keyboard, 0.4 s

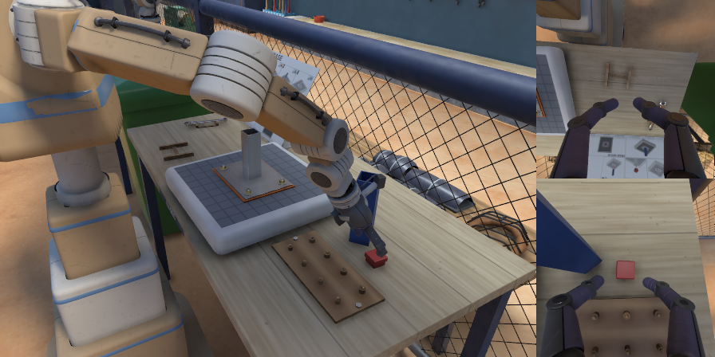R 210 530 656, 44 88 20, 41 0 -91, 56, tips 0 -40 146, 0 33 146. L -349 339 1246, 0 100 0, -56 0 83, 20, tips 0 19 146, 0 -18 146. Base. Camera 599, 0 50 87, 100 1 0

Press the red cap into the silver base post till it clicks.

R> d2 f1 x1 index 0 9 2
